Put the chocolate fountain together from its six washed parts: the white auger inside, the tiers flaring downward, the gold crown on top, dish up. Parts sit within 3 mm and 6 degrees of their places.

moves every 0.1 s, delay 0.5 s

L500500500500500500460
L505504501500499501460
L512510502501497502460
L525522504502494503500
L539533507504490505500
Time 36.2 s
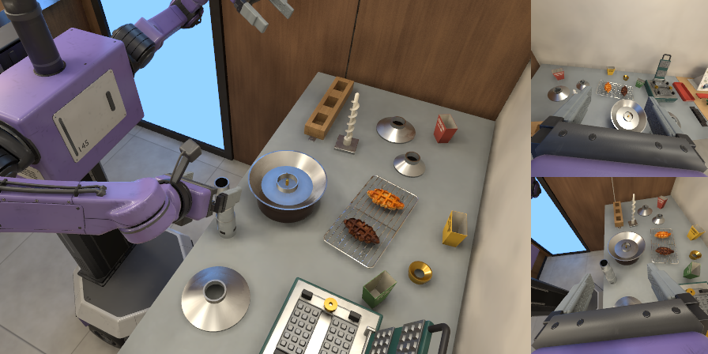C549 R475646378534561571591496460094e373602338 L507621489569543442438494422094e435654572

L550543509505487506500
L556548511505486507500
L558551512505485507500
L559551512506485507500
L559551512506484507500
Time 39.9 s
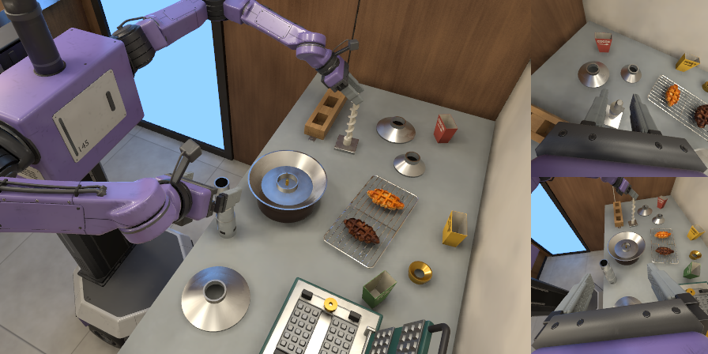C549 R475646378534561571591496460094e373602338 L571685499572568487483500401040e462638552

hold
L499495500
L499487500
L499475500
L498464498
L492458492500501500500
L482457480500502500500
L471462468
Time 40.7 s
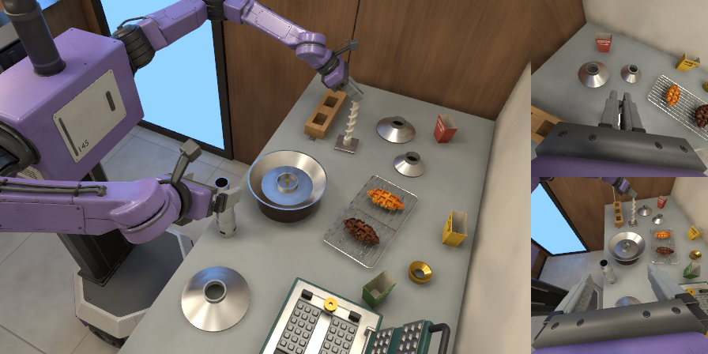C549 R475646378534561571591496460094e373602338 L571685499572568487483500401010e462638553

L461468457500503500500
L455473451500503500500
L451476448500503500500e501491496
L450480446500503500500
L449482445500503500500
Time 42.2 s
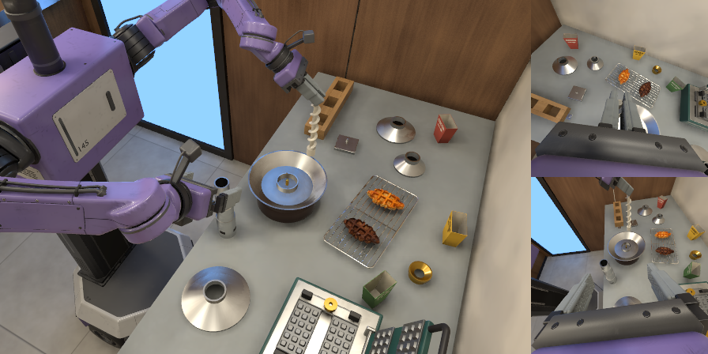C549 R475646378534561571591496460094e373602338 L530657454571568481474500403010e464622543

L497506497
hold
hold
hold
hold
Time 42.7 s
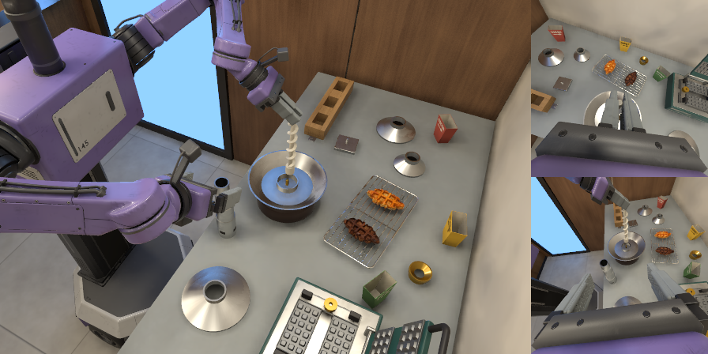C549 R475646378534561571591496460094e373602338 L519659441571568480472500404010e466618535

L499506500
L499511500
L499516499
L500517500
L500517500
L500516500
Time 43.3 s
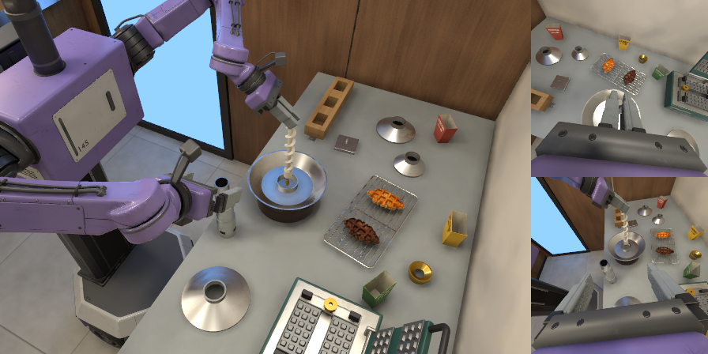C549 R475646378534561571591496460094e373602338 L518660440570568479472500404010e467618535

L500515500
L499513500
L499511500
L499508500
hold
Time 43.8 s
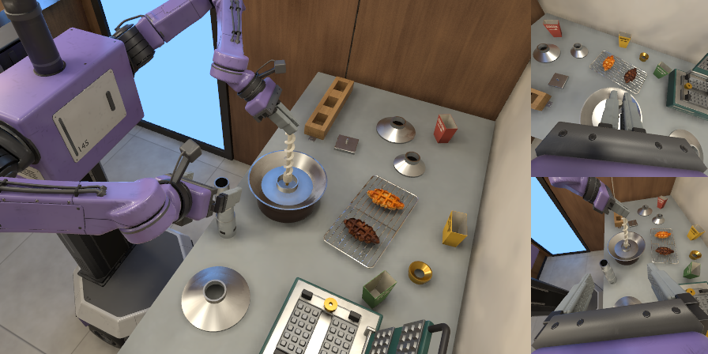C549 R475646378534561571591496460094e373602338 L518666440570568479472500404010e468620534

hold
hold
hold
L501501500500500500540
L501501500500500500540
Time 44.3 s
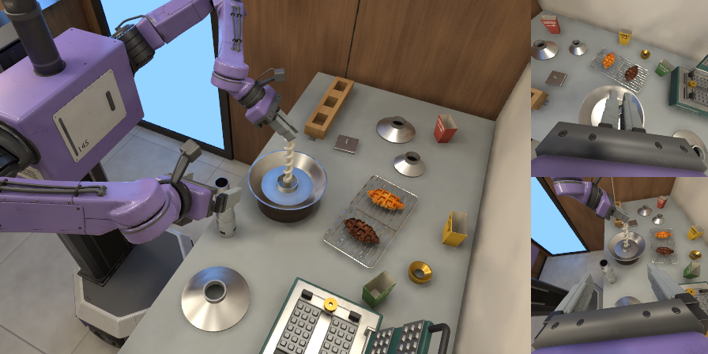C549 R475646378534561571591496460094e373602338 L518671440570568479472500404010e469621534

L501501500500500500540
L500500500500500500519
hold
hold
hold
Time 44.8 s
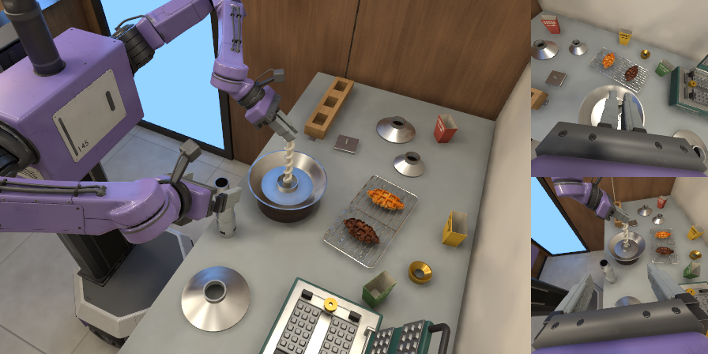C549 R475646378534561571591496460094e373602338 L518671440571568479472500404043e469621534

hold
L499498500
L495493502
L489486503500501500500
L478479502500503500500
L467476499500506501500
L458483490501511501500
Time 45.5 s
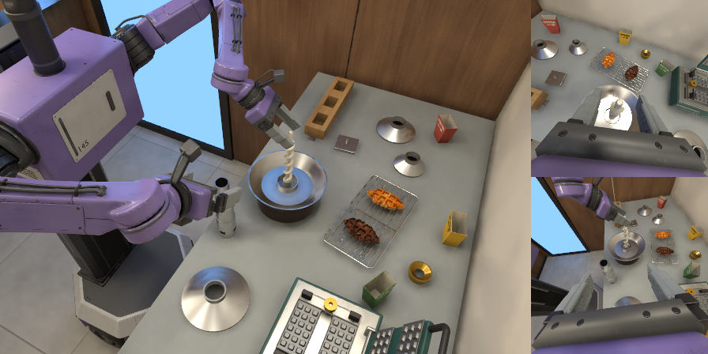C549 R475646378534561571591496460094e373602338 L518671440571568479472500404062e469621534

L452494481501516502500
L450504474502521502500
L449511470502523503500
L449513469502524503500
L449514468502524503500
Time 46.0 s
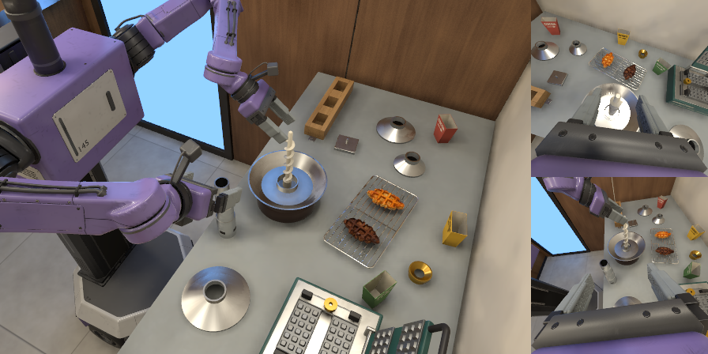C549 R475646378534561571591496460094e373602338 L511665440570568477468500405062e466619537

L449515468502525503500
L450518468502524503500
L456520470501522503500
L463523473501519502500
L475521479500514502500
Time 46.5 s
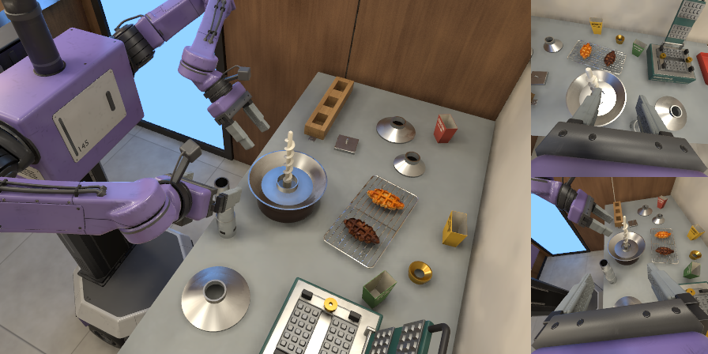C549 R475646378534561571591496460094e373602338 L491667430559571461444501417062e467618534

L485518486
L494513492500504501500
L498508496
L500504498
hold
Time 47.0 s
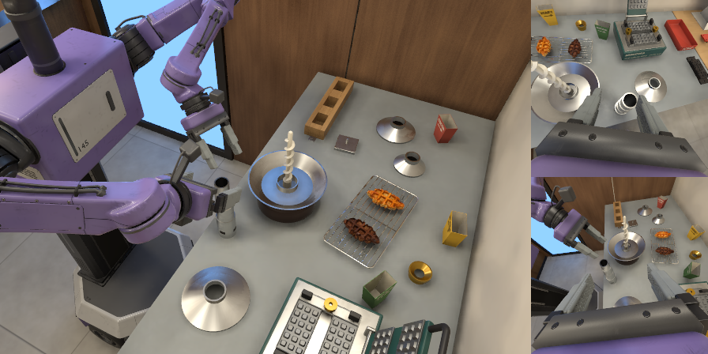C549 R475646378534561571591496460094e373602338 L475673419544573448423501436062e470619528

hold
hold
L502507498
L503515495
L505524492
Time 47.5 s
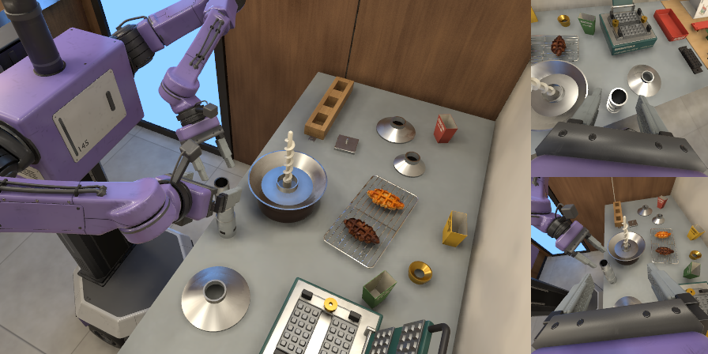C549 R475646378534561571591496460094e373602338 L472678415539574445419500442062e472621524

L506528490
L506526491
L505521493
L503514496
L502508498
L501504499
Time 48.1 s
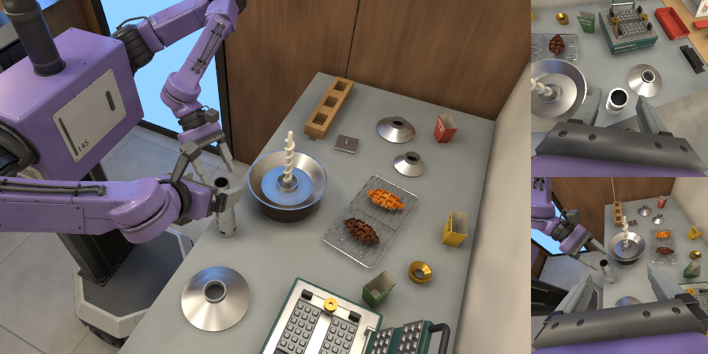C549 R475646378534561571591496460094e373602338 L473683413539574445419500442062e474623521

hold
hold
hold
L500500500500500500460
L500500500500500500460
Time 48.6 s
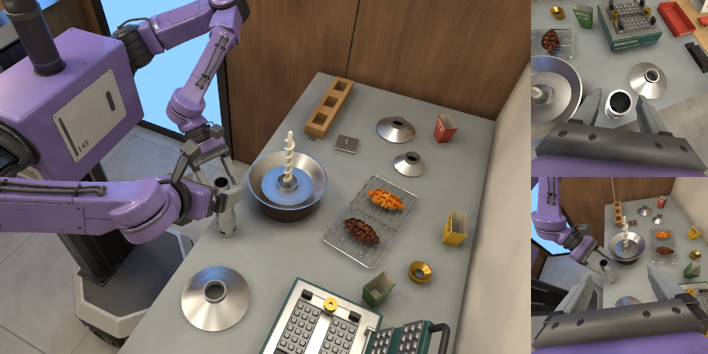C549 R475646378534561571591496460094e373602338 L474690411539574445419500442062e476625518

L500500500500500500460
L500500500500500500464
L500499500
L500491500
L501479501
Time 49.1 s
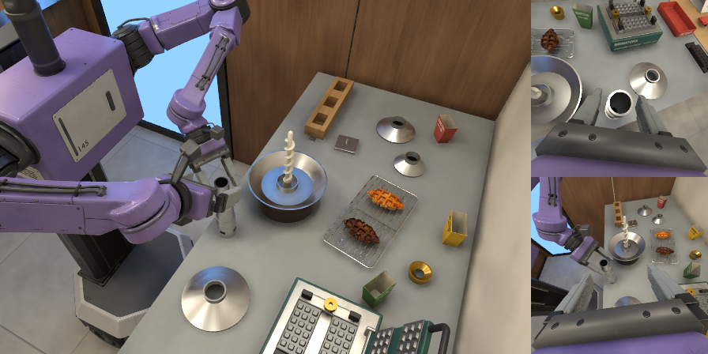C549 R475646378534561571591496460094e373602338 L474690411539574445419500442036e476626518

L505460503500498500500
L511445507500496500500e489483518
L518435512499494500500
L525432517499494499500
L530431519499494499500
L532431520499494499500
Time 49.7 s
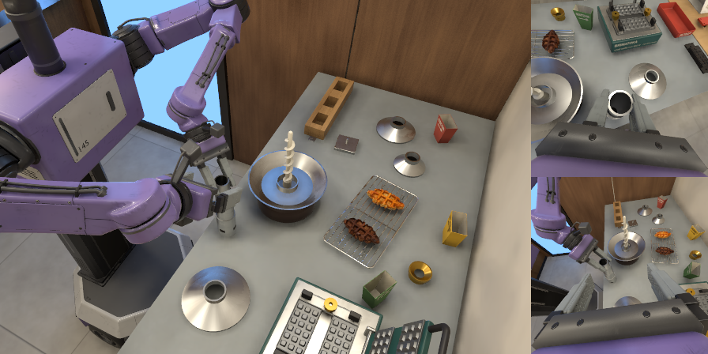C549 R475646378534561571591496460094e373602338 L475687411539574445419500442037e475625519

L532431521499494500500
L532432521499493500500
L532432521499493500500
L533433521499493499500
L534433522500494499500
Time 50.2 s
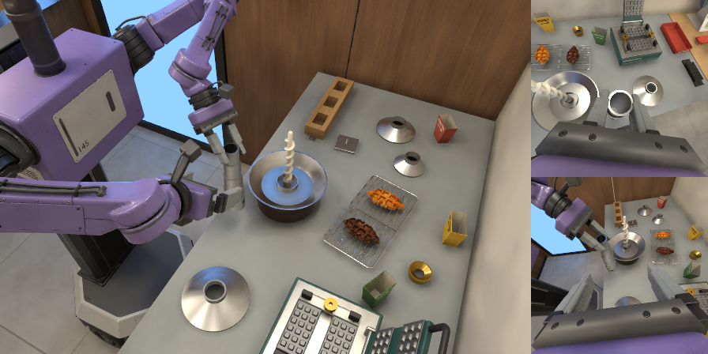C549 R475646378534561571591496460094e373602338 L483663417543574449423500436037e470618527

L534435522500494499500
L536437524500493499500
L538443525499493499500
L539458526499494500500
L538475525499495500500
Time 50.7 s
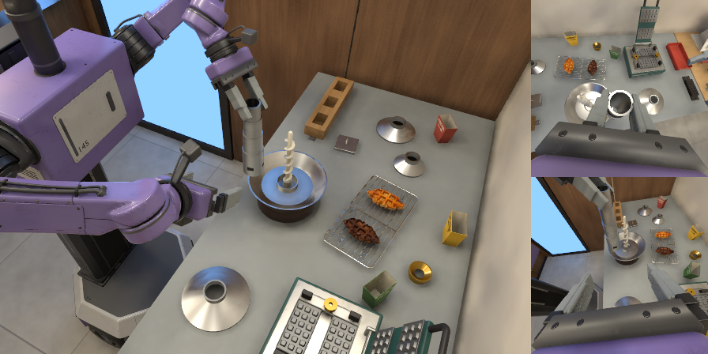C549 R475646378534561571591496460094e373602338 L495637425547574452429500429037e464613533

L531492520
L523502515500497499500
L513506508
L506505504
L501503501
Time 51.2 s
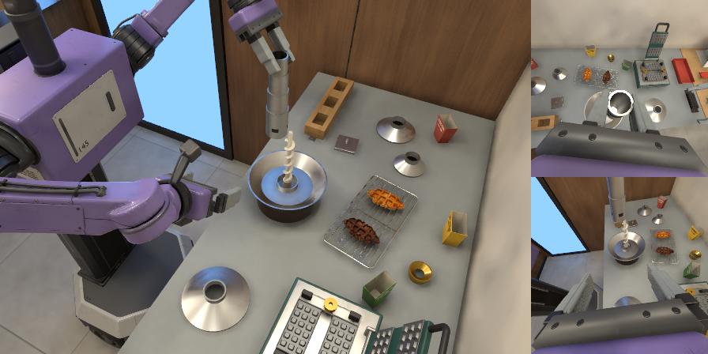C549 R475646378534561571591496460094e373602338 L511615435551574457436500424037e461607533

hold
hold
hold
hold
L499509500
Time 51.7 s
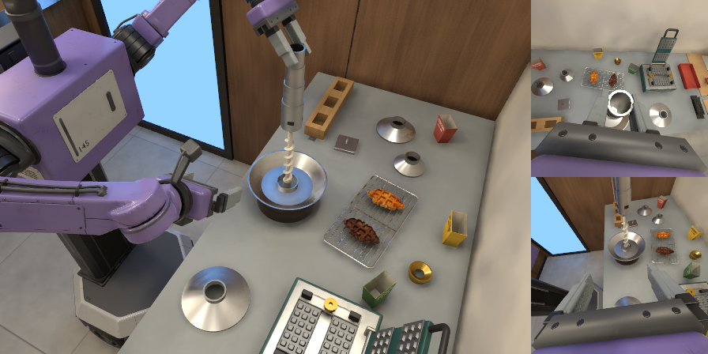C549 R475646378534561571591496460094e373602338 L517616439553574458438500422037e461609534

L499521500
L499539501
L500553501
L500563501500500501500
L499567500
L498568500
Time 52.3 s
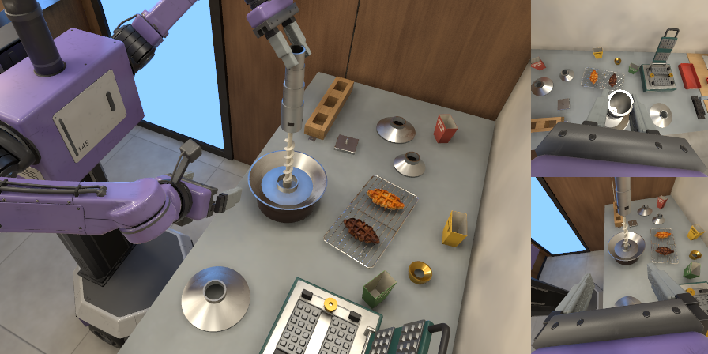C549 R475646378534561571591496460094e373602338 L517618439553574458438501422037e461610535

L498568500
L498568500
L498566501
L498557501
L498546501
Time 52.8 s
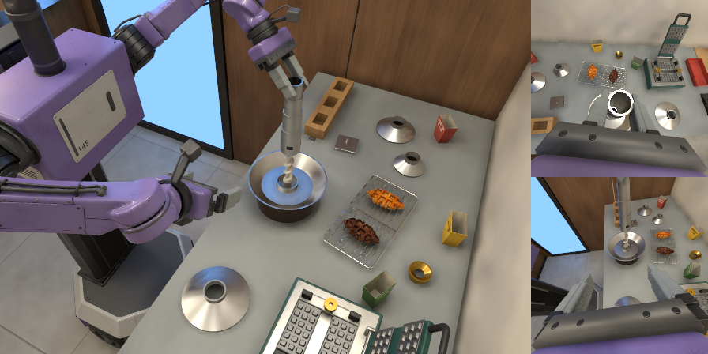C549 R475646378534561571591496460094e373602338 L518642439553574458438500422037e464618541

L499533500
L499523500
L499515500
L499509500
L499505500
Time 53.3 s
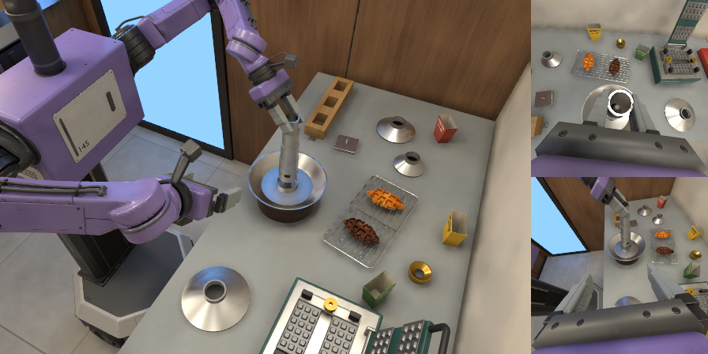C549 R475646378534561571591496460094e373602338 L517666439553574458438500422037e465626543

hold
hold
hold
hold
L500501500500500500540
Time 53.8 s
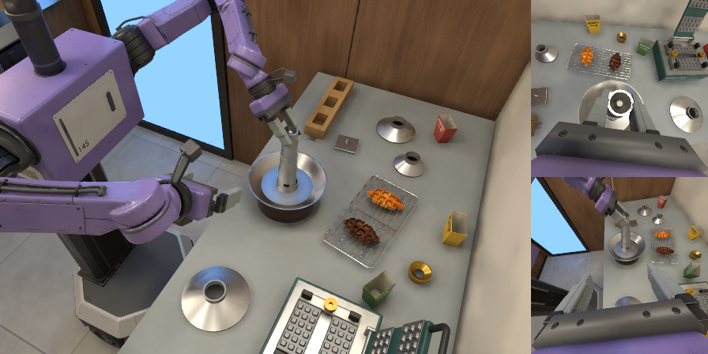C549 R475646378534561571591496460094e373602338 L517673439553574458438500422037e466628543

L500501500500500500540
L500500500500500500526
L500500500
R498500496 L498495502
R494500488 L493487506
R487500473 L485476509
